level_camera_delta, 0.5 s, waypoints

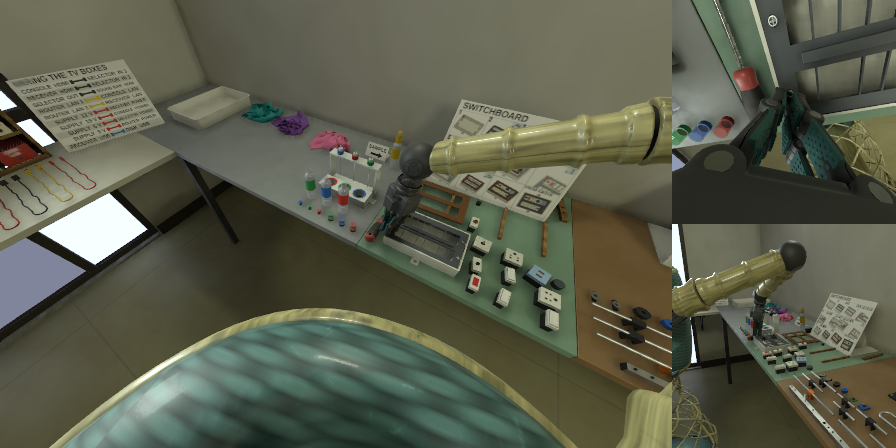R 167 543 433, -12 99 -6, 46 0 -89, 8. Base. Camera 601, 0 77 63, 100 0 0

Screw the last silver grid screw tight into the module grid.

R501501517500610499492 B500500500
